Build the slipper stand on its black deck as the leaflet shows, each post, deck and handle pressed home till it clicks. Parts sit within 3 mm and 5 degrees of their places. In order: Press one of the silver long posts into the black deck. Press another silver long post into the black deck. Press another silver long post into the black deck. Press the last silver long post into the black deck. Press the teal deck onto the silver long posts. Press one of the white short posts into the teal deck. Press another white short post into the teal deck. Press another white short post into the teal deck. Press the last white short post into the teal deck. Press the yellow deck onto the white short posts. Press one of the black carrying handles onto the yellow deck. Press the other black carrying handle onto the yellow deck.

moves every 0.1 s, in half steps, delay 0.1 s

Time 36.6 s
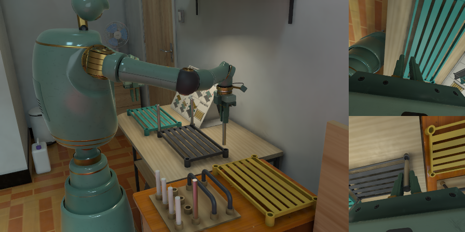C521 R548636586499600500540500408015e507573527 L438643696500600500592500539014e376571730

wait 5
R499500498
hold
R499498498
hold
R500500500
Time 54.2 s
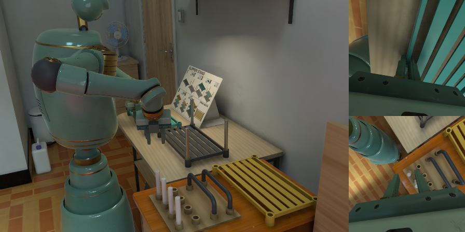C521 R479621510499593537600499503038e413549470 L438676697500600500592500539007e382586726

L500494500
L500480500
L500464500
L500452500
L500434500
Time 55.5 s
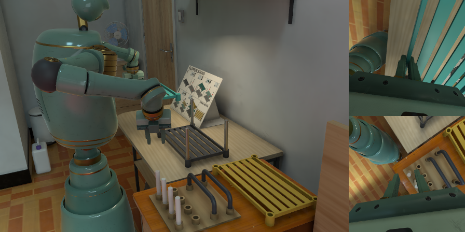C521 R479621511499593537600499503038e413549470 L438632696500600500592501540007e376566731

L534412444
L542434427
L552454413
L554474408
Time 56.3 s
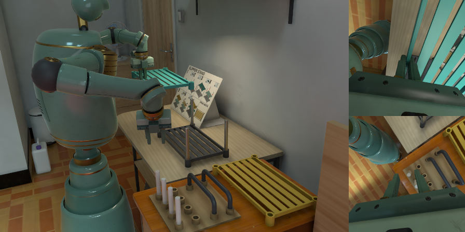C521 R480621511499593537600499503038e413549470 L457610665499600500592501540007e414554722

L555498401
L556498403
L555496401
L556498403
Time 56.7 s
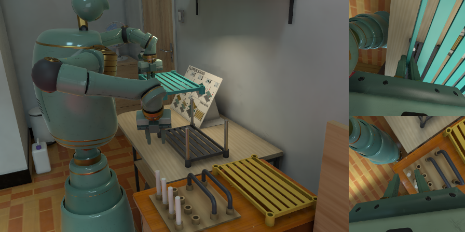C521 R480621511499593537600499503038e413549470 L469610644498600500592501540007e434551706

L556500403e560512412
L554510403499500496500e552518408
L553522406e543524408
Re500506500 L548536419e533532416
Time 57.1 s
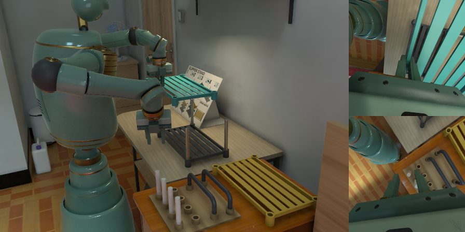C521 R480621511499593537600499503038e413549470 L481611623498600500592501539007e448553686

L536550439
L523554461
L510542483
L503526497
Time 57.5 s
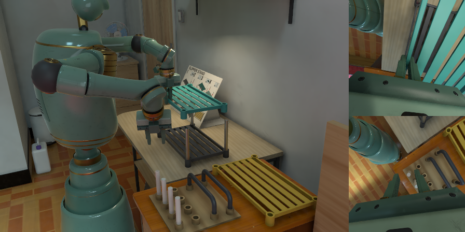C521 R480621510499593537600499503038e413550470 L489621609499600500592501539007e453561671

hold
hold
hold
L507518502500500496500
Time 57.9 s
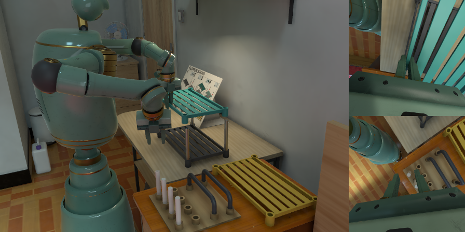C521 R480621510499593537600499503038e413550470 L489625609499600500592501539007e453563670

L512538504502500493500
L510534503
L503518501
L500512500
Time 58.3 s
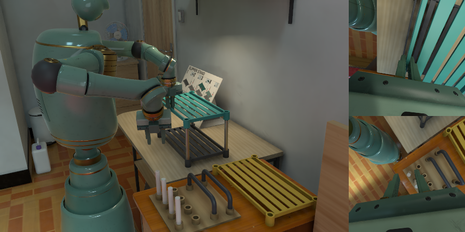C521 R480621511499593537600499503038e413550470 L491631609501600500592499539007e453567670

L500514500
L500516500
L500514500
L500510500
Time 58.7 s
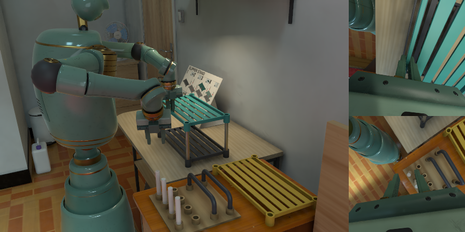C521 R480621510499593537600499503038e413550470 L491634609501600500592499539007e453570669

L500506500500500500500
L500508500
hold
L500508500
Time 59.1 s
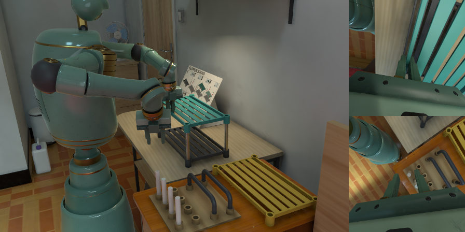C521 R479621510499593537600499503038e413550470 L491635609501600500592499539007e452570669

hold
L500508500500500500500
hold
L500498500
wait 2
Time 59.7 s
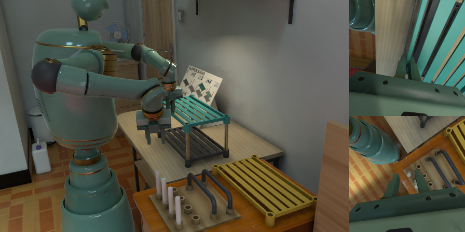C521 R480621510499593537600499503038e413550470 L491635609501600500592499540007e453570669

hold
hold
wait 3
L498498501499500498515
L498498501500500500506
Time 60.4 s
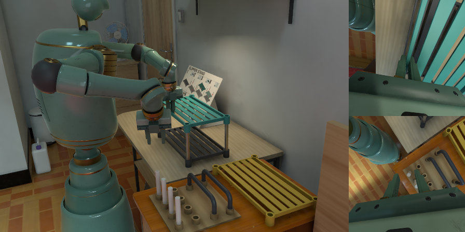C521 R480621510499593537600499503038e413550470 L491635609501600500592499540007e453570669

hold
L500500500
hold
R500510500498504501500 L500490500
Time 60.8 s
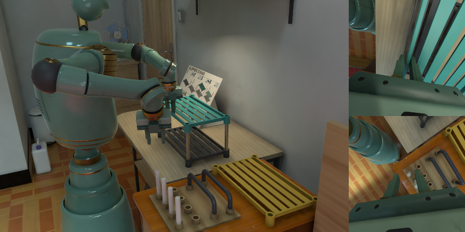C521 R480621510499593537600499503038e413550470 L491635609501600500592500540013e453570669

R499528498494510500500 L500476500
R499546496487518501500 L498452501
R500556496484524502500e513510495 L498428501
R500558496484526502500 L485430523
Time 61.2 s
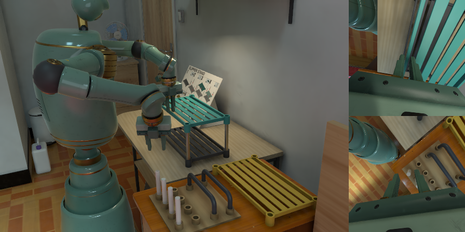C521 R480629510502595531600500493038e414551469 L491628609501600500592499540013e453567670

R500556496484526502500 L466450554
R499546498486520501500 L452468579
R499534498490514502500 L444476591
R499520496494508500500 L441478594
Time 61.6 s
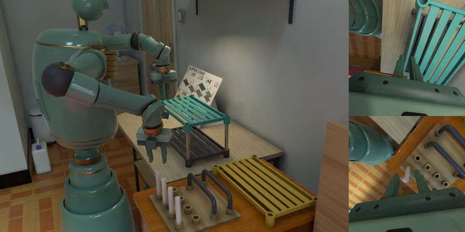C521 R480640509505598521597501476038e420553468 L483617621502600500592499540013e450558682

R497506499497504499500 L441480594
R498500501 L439482595e435490590
L439484595e427494587
L441484596e421492578
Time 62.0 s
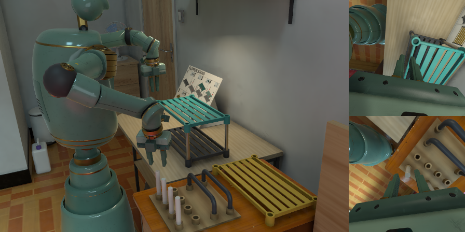C521 R480642509505598519596500473038e421553468 L470613641502600499592499540013e437554703

L441484596e412492576
L441484594e406494567
L439484595e398498562
L439486597
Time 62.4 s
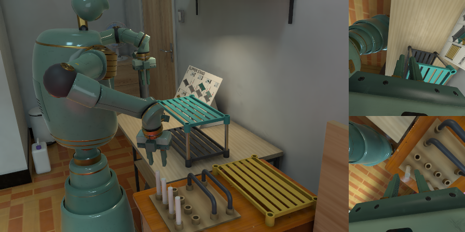C521 R480642509505598519596500474038e421553468 L457609662502600499592499540013e418553719

L441488596
L441486596
L441486594503500501500
L439486595
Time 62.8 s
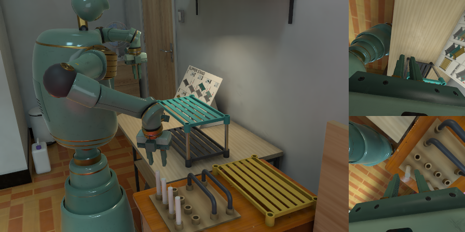C521 R480642509505598519596500474038e421553468 L445606682501600499592499539013e393553729

L439488597
L439490597
L439492597
L444494591
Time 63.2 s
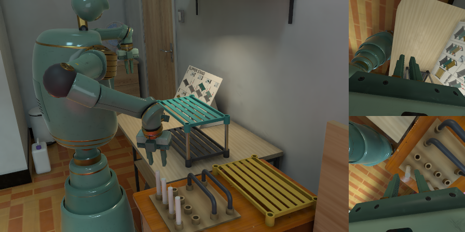C521 R480642509505598519596500474038e421553468 L432604702502600499592499539013e367555730

L451498582
L461502565
L474508543
L485508523
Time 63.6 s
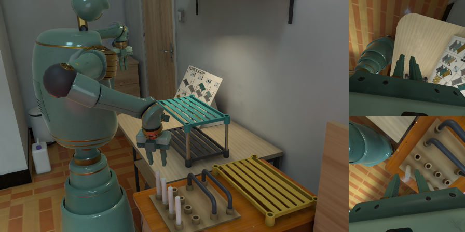C521 R480642509505598519596500474038e421553468 L422603718501600499592499539013e351557727

L494504511
hold
hold
R500504500
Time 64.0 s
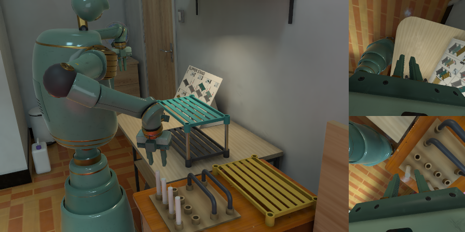C521 R480642509505598519596500474038e421553468 L421604720501600500592499539013e349557726

R499524498e508516499
R497546497e512526497
R497562497e523530497
R497566499e529528497
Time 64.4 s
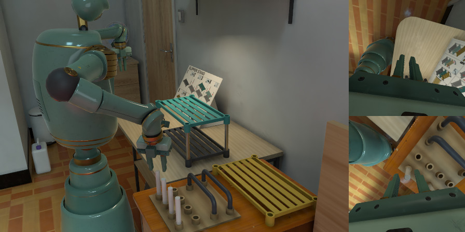C521 R480649509505598519596500473038e423556468 L421604720501600500592499539013e349557726

R497552499e525522499
R499534498e517516500
R497518499e509510501
Re503504501
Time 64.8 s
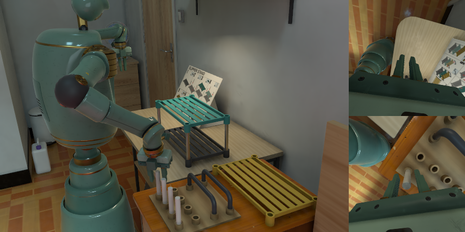C521 R479659509505598519596500473038e428561467 L421604720501600500592499539013e349557726

R500498500
hold
hold
hold
R500500500499500503462
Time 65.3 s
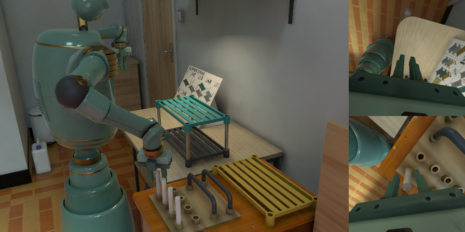C521 R479660509506598519596500473038e428561467 L421604720501600500592499539013e349557726

hold
R500500500500500500500
hold
hold
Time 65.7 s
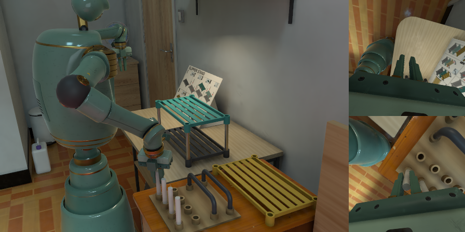C521 R479660509505598519596500473015e429561467 L421604720501600500592499539013e349557726

hold
R500492500
R500476500e485490500
R500458500e477484501
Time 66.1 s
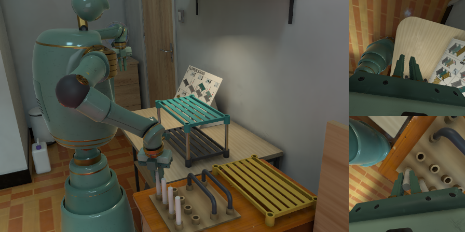C521 R479658509505598519596500473015e429561467 L421604720501600500592499539013e349557726

R500444500e473478502
R507432506e479472502
R516420513500502500500e488470503
R530418527500504500500e511470500
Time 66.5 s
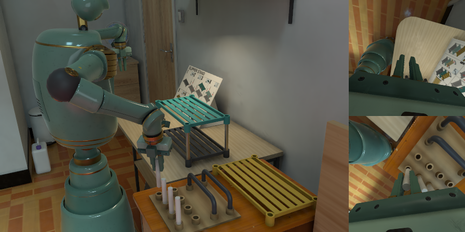C521 R480645509505598519596500473015e423556468 L421604720501600500592499539013e349557726

R546420540502506499500e536480499
R557426553502508499500e559488498
R563436561500508500500e577496498
R562444570500508500500e589506503
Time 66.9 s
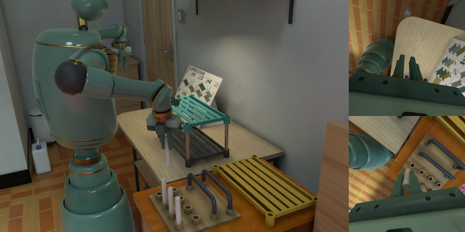C521 R490629518506598518595500469015e430551467 L421604720501600500592499539013e349557726

R562450576502508499500e596510509
R562454581502508499500e600514514
R561456583502510499500
R557460585500510500500
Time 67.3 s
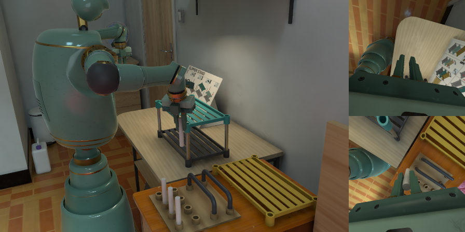C521 R503618535507598518593500463015e450553469 L421604720501600500592499539013e349557726

R552464587500510500500
R549466590500510500500
R547468591501512497500
R544470595501512497500
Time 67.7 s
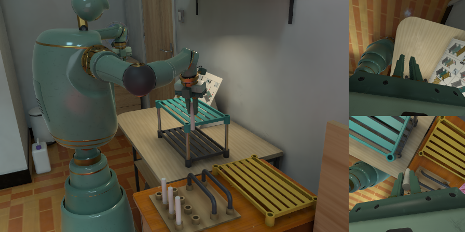C521 R514611553507598517590501456015e473558478 L421604720501600500592499539013e349557726

R538470597499510498500
R534472598500510500500e579502581
R533476599500512500500
R527478597501512497500
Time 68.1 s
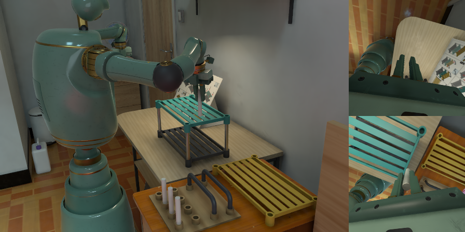C521 R522605575509598516586501448015e493561495 L421604720501600500592499539013e349557726

R522480599501510497500
R521480601501510497500
R516482601499512498500
R511484603502512499500
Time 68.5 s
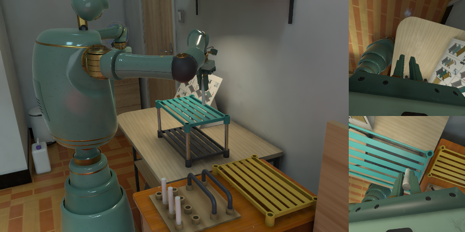C521 R527600597511598515581500441015e505559516 L421604720501600500592499539013e349557726

R509484604502510499500
R504488604501510497500
R501490605501512497500
R496492605502510499500
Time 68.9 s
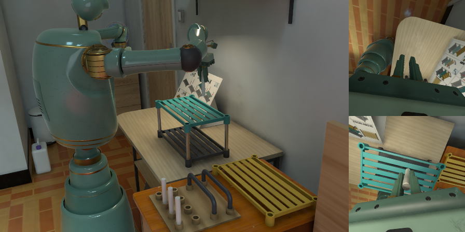C521 R529597620512598514576500435015e510556539 L421604720501600500592499539013e349557726

R491494602502510499500
R487498602501510497500
R484502601501510497500
R480506601502508499500
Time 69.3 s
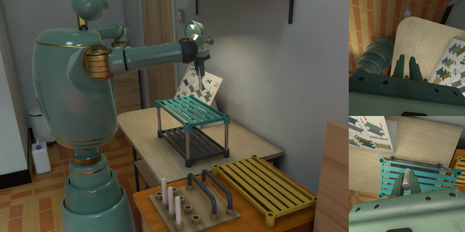C521 R526597642513598512570500429015e509553562 L421604720501600500592499539013e349557726

R475514600502508499500
R475524589501508497500
R476534574503506497500
R483538550
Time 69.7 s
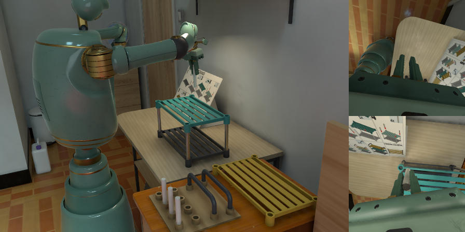C521 R520601663513598511566500425015e500553584 L421604720501600500592499539013e349557726

R491536525502502499500
R497526510
L499498498
hold
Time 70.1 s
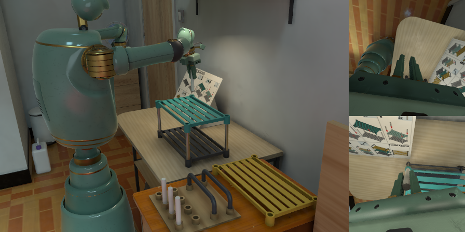C521 R518607669514598512565500424015e496557591 L421604720501600500592499539013e349557726

hold
hold
R494506496
R489512494499500503500
R493516492
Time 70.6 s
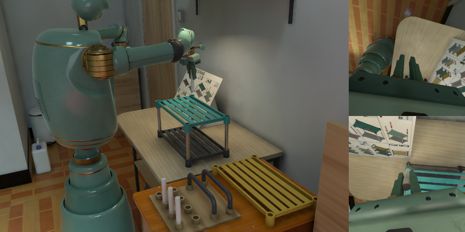C521 R518608669514598512565500424015e496558591 L421604720501600500592499539013e349557726

R497516497
R499518498
R498520501
R500518500
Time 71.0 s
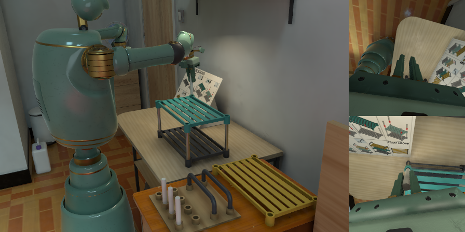C521 R517611668513599512565501424015e497560590 L421604720501600500592499539013e349557726

R500516500
R499514498
R499514498
R499508498
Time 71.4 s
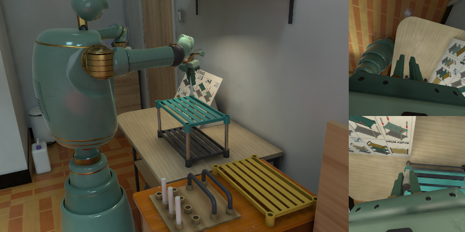C521 R517615668513598512565501424015e497562590 L421604720501600500592499539013e349557726

R500504500
hold
hold
hold
